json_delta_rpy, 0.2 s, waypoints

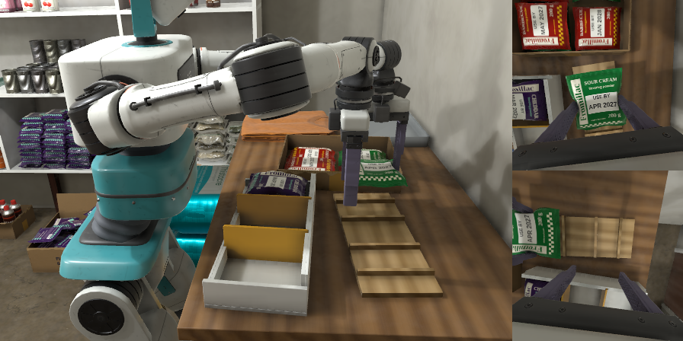R 470 -120 168, 0 0 -100, -12 -99 0, 102. L 560 55 136, 0 0 -100, 100 -2 0, 97. Base. Camera 307 -919 560, -2 91 -40, 100 1 -3

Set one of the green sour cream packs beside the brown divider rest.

{"right": {"position": {"x": -0.1, "y": -0.3, "z": -0.1}}, "left": {"position": {"x": 0.0, "y": 0.0, "z": -0.5}, "rotation": {"roll": 0.0, "pitch": 0.0, "yaw": 0.5}, "grip": 0.74}, "base": {"forward": -0.1, "left": 0.0, "turn_left": 0.0}}
